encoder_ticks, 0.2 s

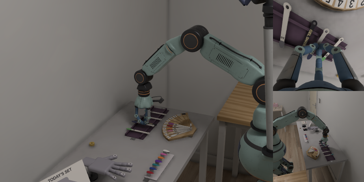R joints 3 50 79 4 44 -98, 576 -25 822, -1 4 -100, -3 100 4, 1, tips 0 -9 147, 6 6 147, -7 6 146. Torso joints 282. Base. Camera -230 1511 1753, 44 -80 -40, -88 -47 -3
2086,2619,2943,2093,2553,933,1,0,-9,147,6,6,147,-7,6,146,282,0,0,2048

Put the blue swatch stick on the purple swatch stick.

2097,2552,3011,2096,2552,938,0,0,-1,143,-1,0,142,1,-1,141,282,0,0,2048
